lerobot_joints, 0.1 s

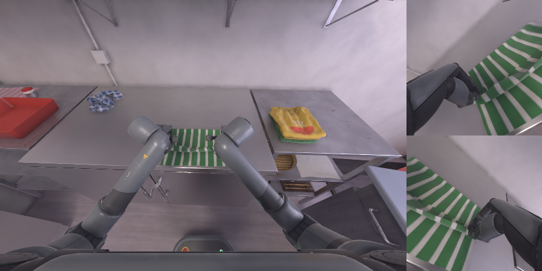R joints 15 18 -35 122 -2 -97 44, 511 -95 63, -1 0 -100, 100 -5 -1, 0, tips 16 39 124, 23 47 123, 6 51 125, -13 48 121. L joints 10 24 -25 126 8 -90 33, 519 160 61, 0 1 -100, -100 5 0, 0, tips 14 -42 122, 24 -51 125, 6 -55 124, -13 -48 121. Torso joints 672. Base. Head 0 49. Camera 128 0 554, 66 0 -75, 0 -100 0
{"right_j1.pos": 14.7, "right_j2.pos": 17.6, "right_j3.pos": -34.7, "right_j4.pos": 122.1, "right_j5.pos": -2.4, "right_j6.pos": -96.5, "right_j7.pos": 44.2, "right_grip.pos": 0, "right_thumb_x.pos": 16.2, "right_thumb_y.pos": 38.9, "right_thumb_z.pos": 123.9, "right_index_x.pos": 23.4, "right_index_y.pos": 46.6, "right_index_z.pos": 123.5, "right_middle_x.pos": 5.6, "right_middle_y.pos": 51.2, "right_middle_z.pos": 125.3, "right_ring_x.pos": -12.6, "right_ring_y.pos": 47.8, "right_ring_z.pos": 121.3, "left_j1.pos": 9.8, "left_j2.pos": 24.5, "left_j3.pos": -25.1, "left_j4.pos": 125.7, "left_j5.pos": 7.6, "left_j6.pos": -90.2, "left_j7.pos": 33.5, "left_grip.pos": 0, "left_thumb_x.pos": 14.2, "left_thumb_y.pos": -41.9, "left_thumb_z.pos": 122.0, "left_index_x.pos": 23.8, "left_index_y.pos": -51.3, "left_index_z.pos": 125.2, "left_middle_x.pos": 5.6, "left_middle_y.pos": -55.0, "left_middle_z.pos": 123.7, "left_ring_x.pos": -12.6, "left_ring_y.pos": -47.7, "left_ring_z.pos": 121.3, "t1.pos": 671.8, "forward.pos": 0.0, "left.pos": 0.0, "turn_left.pos": 0.0, "pan.pos": 0.0, "tilt.pos": 48.6}

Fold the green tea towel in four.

{"right_j1.pos": 19.6, "right_j2.pos": 16.5, "right_j3.pos": -31.9, "right_j4.pos": 120.3, "right_j5.pos": 0.3, "right_j6.pos": -99.4, "right_j7.pos": 42.6, "right_grip.pos": 0, "right_thumb_x.pos": 21.7, "right_thumb_y.pos": 74.9, "right_thumb_z.pos": 105.1, "right_index_x.pos": 22.4, "right_index_y.pos": 29.3, "right_index_z.pos": 114.3, "right_middle_x.pos": 5.6, "right_middle_y.pos": 38.6, "right_middle_z.pos": 119.0, "right_ring_x.pos": -12.2, "right_ring_y.pos": 47.8, "right_ring_z.pos": 121.3, "left_j1.pos": 15.5, "left_j2.pos": 23.6, "left_j3.pos": -23.4, "left_j4.pos": 123.4, "left_j5.pos": 10.2, "left_j6.pos": -93.6, "left_j7.pos": 32.9, "left_grip.pos": 0, "left_thumb_x.pos": 21.3, "left_thumb_y.pos": -71.6, "left_thumb_z.pos": 106.1, "left_index_x.pos": 21.8, "left_index_y.pos": -29.0, "left_index_z.pos": 114.1, "left_middle_x.pos": 5.6, "left_middle_y.pos": -46.3, "left_middle_z.pos": 119.9, "left_ring_x.pos": -12.8, "left_ring_y.pos": -47.6, "left_ring_z.pos": 121.3, "t1.pos": 671.5, "forward.pos": 0.3, "left.pos": 0.0, "turn_left.pos": 0.0, "pan.pos": -0.1, "tilt.pos": 48.6}
